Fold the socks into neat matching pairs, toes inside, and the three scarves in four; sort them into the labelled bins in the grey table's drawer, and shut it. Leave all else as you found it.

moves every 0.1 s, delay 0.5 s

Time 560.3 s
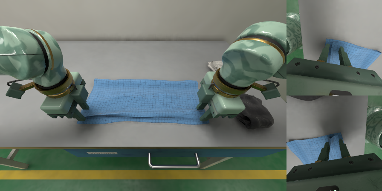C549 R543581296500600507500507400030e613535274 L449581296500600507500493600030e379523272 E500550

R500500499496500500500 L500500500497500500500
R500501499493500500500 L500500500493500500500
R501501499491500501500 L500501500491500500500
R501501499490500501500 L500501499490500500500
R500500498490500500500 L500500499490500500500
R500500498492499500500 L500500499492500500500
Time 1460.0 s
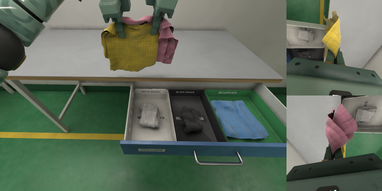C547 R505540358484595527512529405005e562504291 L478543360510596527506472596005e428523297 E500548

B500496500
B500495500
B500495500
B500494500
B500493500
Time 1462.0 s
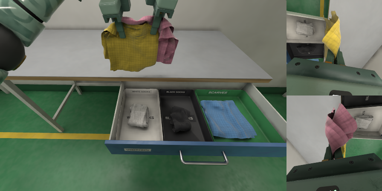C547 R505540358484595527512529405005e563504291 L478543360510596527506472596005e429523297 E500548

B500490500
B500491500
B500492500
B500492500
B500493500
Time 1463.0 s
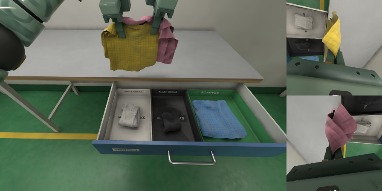C547 R505540358484595527512529405005e563504291 L478543360510596527506472596005e429523297 E500548

B500497500
hold
hold
B500499500
hold
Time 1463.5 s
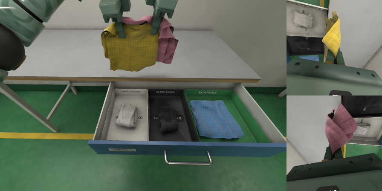C547 R505540358484595527512529405005e562504291 L478543360510596527506472596005e429523297 E500548

B500498500
B500498500
B500497500
B500496500
B499495500
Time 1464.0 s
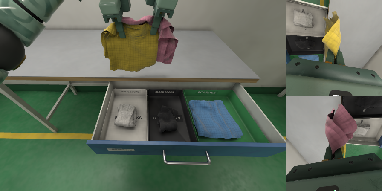C547 R505540358484595527512529405005e562504291 L478543360510596527506472596005e429523297 E500548

B499494500
B500493500
B500493500
B500493500
B500492500
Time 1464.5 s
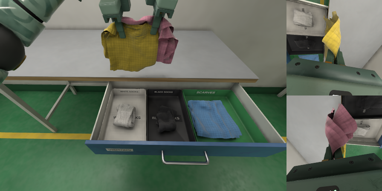C547 R505540358484595527512529405005e562504291 L478543360510596527506472596005e429523297 E500548

B500491500
B500490500
B500490500
B500490500
B500490499
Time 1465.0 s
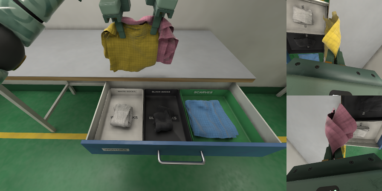C547 R505540358484595527512529405005e563504291 L478543360510596527506472596005e429523297 E500548

B500490499
B500490500
B500489500
B500489500
B500490500
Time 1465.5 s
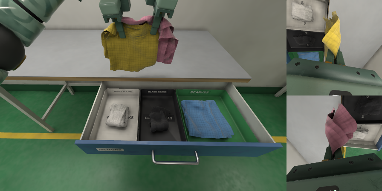C547 R505540358484595527512529405005e563504291 L478543360510596527506472596005e429523297 E500548

B500490500
B500490500
B500490500
B500491500
B499491500
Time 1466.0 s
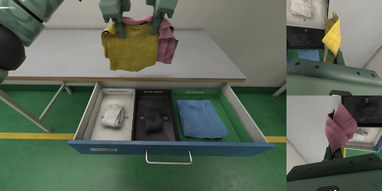C547 R505540358484595527512529405005e563504291 L478543360510596527506472596005e429523297 E500548

B499492500
B500492500
B500493499
B500494500
B500494500
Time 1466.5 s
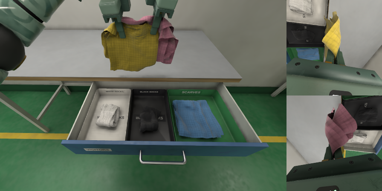C547 R505540358484595527512529405005e563504291 L478543360510596527506472596005e429523297 E500548

B500495500
B500496500
B500497500
B500498500
B500498500
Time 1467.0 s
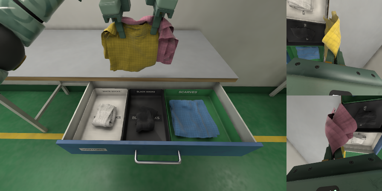C547 R505540358484595527512529405005e563504291 L478543360510596527506472596005e429523297 E500548

hold
hold
hold
B500499500
B500497500
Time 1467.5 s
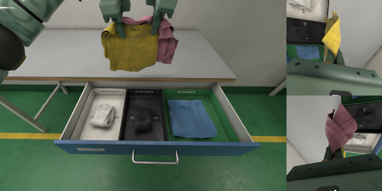C547 R505540358484595527512529405005e562504291 L478543360510596527506472596005e429523297 E500548

B500496500
B500496500
B500496500
B500495500
B500494500
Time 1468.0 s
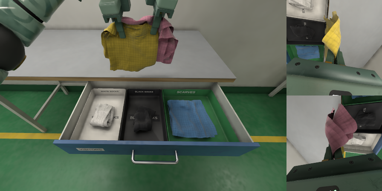C547 R505540358484595527512529405005e563504291 L478543360510596527506472596005e429523297 E500548

B500493500
B500493500
B500493500
B500492499
B500491499
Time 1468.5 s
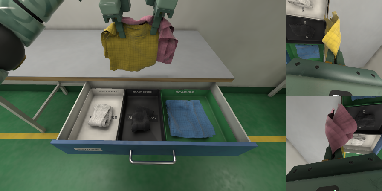C547 R505540358484595527512529405005e563504291 L478543360510596527506472596005e429523297 E500548

B500491500
B500491500
B500490500
B500490500
B500490500
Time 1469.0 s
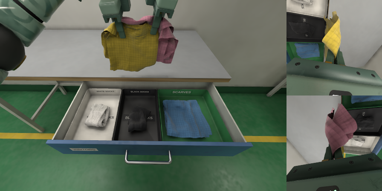C547 R505540358484595527512529405005e563504291 L478543360510596527506472596005e429523297 E500548

B499490500
B499490500
B500489500
B500489500
B500489500
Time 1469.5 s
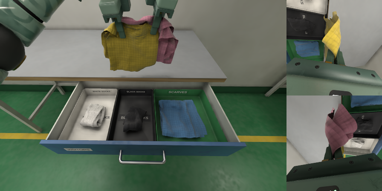C547 R505540358484595527512529405005e563504291 L478543360510596527506472596005e429523297 E500548

B500489499
B500490500
B500490500
B500490500
B500490500
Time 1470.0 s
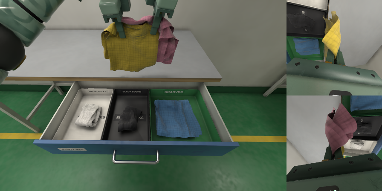C547 R505540358484595527512529405005e563504291 L478543360510596527506472596005e429523297 E500548

B500490500
B500491500
B500491500
B500491499
B500492500
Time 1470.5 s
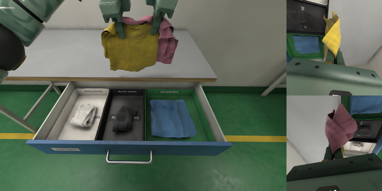C547 R505540358484595527512529405005e563504291 L478543360510596527506472596005e429523297 E500548

B500493500
B500493500
B500494500
B500495500
B500495500
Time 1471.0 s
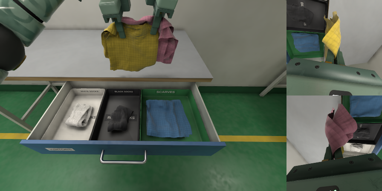C547 R505540358484595527512529405005e562504291 L478543360510596527506472596005e429523297 E500548

B500495500
B500496500
B500497500
hold
B500499500
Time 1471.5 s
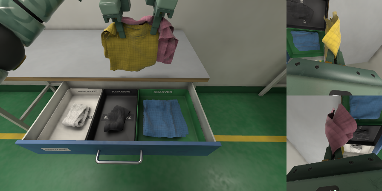C547 R505540358484595527512529405005e562504291 L478543360510596527506472596005e429523297 E500548

hold
hold
B500499500
B500498500
B500497500
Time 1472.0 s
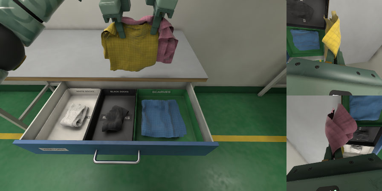C547 R505540358484595527512529405005e562504291 L478543360510596527506472596005e428523297 E500548

B499496499
B499496500
B500495500
B500494500
B500493500
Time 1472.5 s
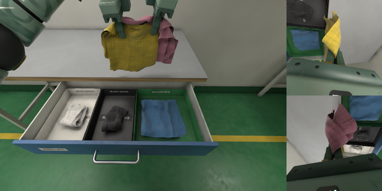C547 R505540358484595527512529405005e562504291 L478543360510596527506472596005e429523297 E500548

B500493500
B500492500
B500492500
B500491500
B500491500
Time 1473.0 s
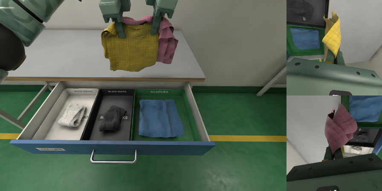C547 R505540358484595527512529405005e563504291 L478543360510596527506472596005e429523297 E500548

B500490500
B500490499
B500490499
B500489500
B500489500
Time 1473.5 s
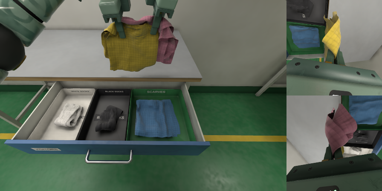C547 R505540358484595527512529405005e563504291 L478543360510596527506472596005e429523297 E500548

B500490500
B500490500
B500489500
B500489500
B500490500
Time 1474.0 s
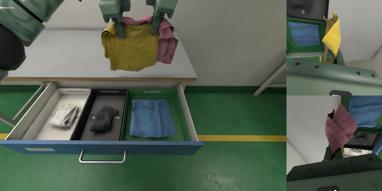C547 R505540358484595527512529405005e563504291 L478543360510596527506472596005e429523297 E500548

B500491500
B500491500
B499491500
B499492500
B500493500
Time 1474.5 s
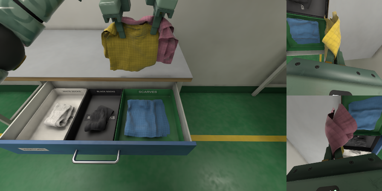C547 R505540358484595527512529405005e562504291 L478543360510596527506472596005e429523297 E500548

B500493500
B500494500
B500495499
B500495499
B500496500
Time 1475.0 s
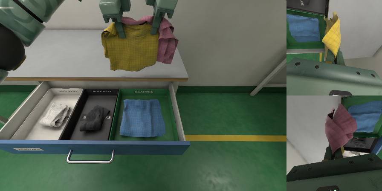C547 R505540358484595527512529405005e562504291 L478543360510596528506472596005e429523297 E500548

B500497500
B500498500
hold
B500499500
B500496500
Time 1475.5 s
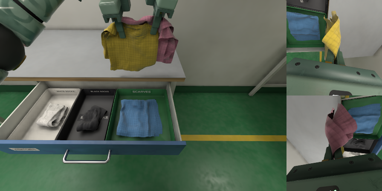C547 R505540358484595527512529405005e562504291 L478543360510596527506472596005e429523297 E500548

B500493500
hold
hold
hold
hold
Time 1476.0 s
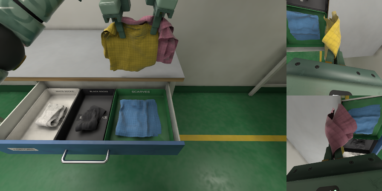C547 R505540358484595527512529405005e563504291 L478543360510596527506472596005e429523297 E500548

hold
hold
hold
hold
hold
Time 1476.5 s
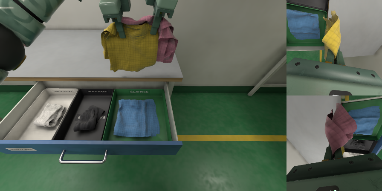C547 R505540358484595527512529405005e562504291 L478543360510596527506472596005e429523297 E500548

hold
hold
hold
hold
hold
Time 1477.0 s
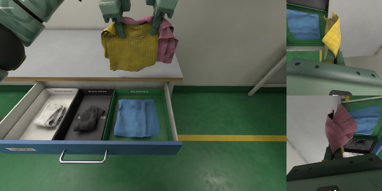C547 R505540358484595527512529405005e562504291 L478543360510596527506472596005e428523297 E500548

hold
hold
hold
hold
hold
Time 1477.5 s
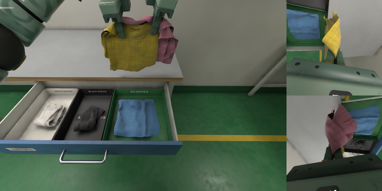C547 R505540358484595527512529405005e562504291 L478543360510596527506472596005e428523297 E500548

hold
hold
hold
hold
R499500494 L499500494
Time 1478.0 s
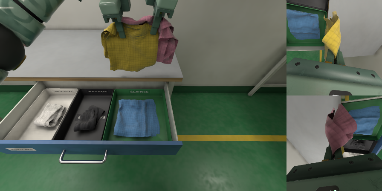C547 R505540358484595527512529405005e562504291 L478543360510596527506472596005e428523297 E500548

R499501489499500500500 L499501489499500500500
R499501487498500500500 L499502486498499500500
R499502486498499500500 L499503485498499500500
R499503484498499500500 L498503483498500500500
R499504483498500500500 L498503482497500500500
R498504482498500500500 L498504481497499500500
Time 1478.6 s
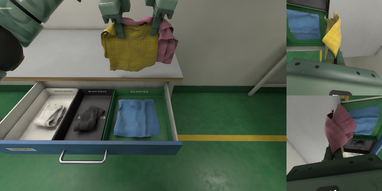C547 R505540356484595527512529405005e564503291 L478543357510596527506472596005e426523297 E500548

R498505481497499500500 L498505481497499500500
R498505480497499500500 L498505480497500500500
R499506479497499500500 L499506479497500500500
R499506479497499500500 L499507478497499500500
R498507478497499500500 L499507477497499500500
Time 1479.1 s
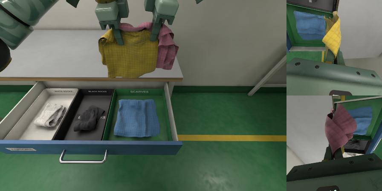C547 R504543348484596523512525404005e569503290 L477546348509597523504476597005e420523296 E500548

R498508478497500500500 L498507477497500500500
R499508478497500500500 L498508477497500500500
R499508477 L498509477497500500500
R498509477498500500500 L499509477
R498510477497500499500 L499510477498500500500
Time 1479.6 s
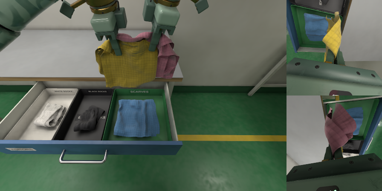C547 R503546337483597518514520403005e574504289 L476550337509598519503481598005e413524294 E500548

R499511477497500499500 L498511477497500500500e493506498
R499511477497500500500 L499511477497500500500
R499511478 L499511478497500500500
R499512478498500500500 L499512479
R499512479497500500500 L499513479498500500500
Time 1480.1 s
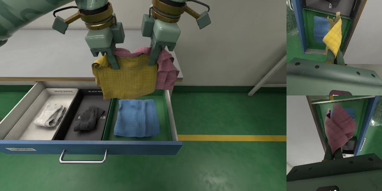C547 R502552325484598514514516402005e578506289 L475555325509598515503485599005e406525292 E500548

R500513480497500500500 L500513480497500500500
R501513481497500500500 L501512481497500500500
R501513482 L500513481497500500500
R500513482498499500500 L500514482
R500514484497499500500 L500514484498500500500
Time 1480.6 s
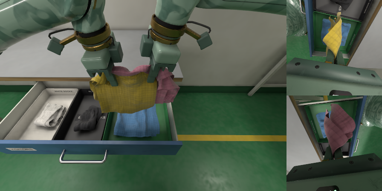C547 R502559313483598510514512402005e581509289 L474562313509599511503489599005e402528291 E500548

R501514486497500500500 L501513486498501500500
R501514489 L501513488497500500500
R500513491498500499500 L501513491
R501513493497500499500 L501513493498500500500e501513501
R502513494498500500500 L501513494497501500500
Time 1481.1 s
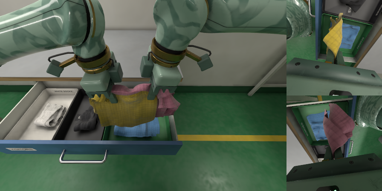C547 R502567303483598505514508401005e584513290 L475570303509599506503493600005e400532290 E500548

R502512496498500500500 L502512495
R501510497498500500500 L502510496499500500500
R501506498 L501506498
hold
R500499499
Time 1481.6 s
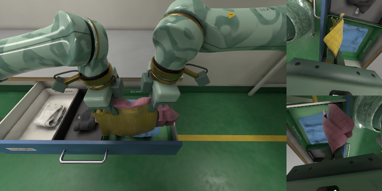C547 R502575299484599502514504401005e584518291 L475578298509600501503498600005e400538290 E500548

L500499499
hold
hold
hold
hold
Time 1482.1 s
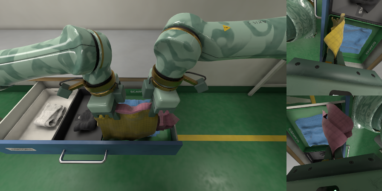C547 R503578298484599500514502401005e585520292 L476581298509600500503499600005e400540290 E500548

hold
hold
hold
hold
hold
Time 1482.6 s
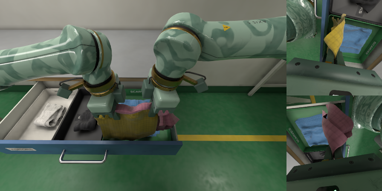C547 R503578298484599500514502401005e584520292 L476581298509600500503499600005e400540290 E500548

hold
hold
hold
hold
R500503501 L500503501499500500500
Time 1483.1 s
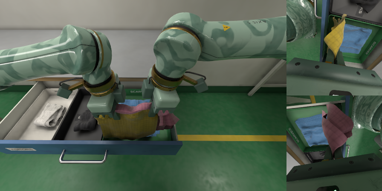C547 R503578298484599500514502401005e584520292 L476581298509600500503499600005e400540290 E500548

R500507503499500500500 L500507503
R500509504498500500500 L501509504498500500500
R501509505498500500500 L501509504498500500500
R501510506498500500500 L500510505498500500500
R500511506498500500500 L500511506498500500500
